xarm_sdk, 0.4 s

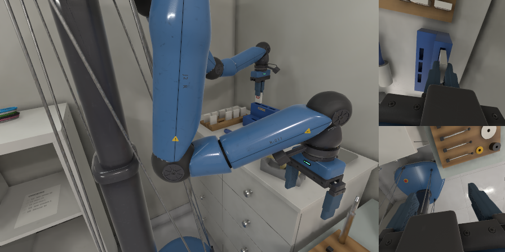R 305 -290 132, 0 0 -100, 0 -100 0, 94. L 639 333 187, 0 0 -100, 99 12 0, 11. Base. Camera -62 -545 512, 28 86 -42, 94 -34 -7
right.set_servo_cartesian([305.3, -290.1, 132.3, -180.0, 0.1, 0.0])
right.set_gripper_position(850)
left.set_servo_cartesian([639.2, 333.0, 187.3, 179.7, -0.1, 97.0])
left.set_gripper_position(99)
base.move(0.0, 0.0, 0.0)

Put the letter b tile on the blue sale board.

right.set_servo_cartesian([304.9, -290.1, 132.5, -180.0, 0.0, 0.0])
left.set_servo_cartesian([637.9, 333.2, 177.2, 179.7, -0.1, 97.0])
left.set_gripper_position(4)
base.move(0.2, 0.1, 0.0)
